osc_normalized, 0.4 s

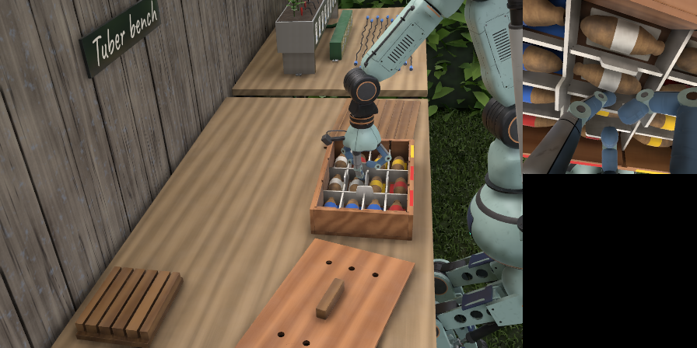R 307 162 61, 0 0 -100, -8 -100 1, 10, tips 0 0 147, 17 9 109, -16 9 108. Base. Camera -30 1434 846, 38 -77 -50, -91 -40 -9

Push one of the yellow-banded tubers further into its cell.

[-0.004, -0.004, -0.014, 0.000, 0.000, 0.000, 0.86, 0.000, 0.000, 0.000, 0.000, 0.000, 0.000, 0.000, 0.000, 0.000, 0.000, 0.000, 0.000]
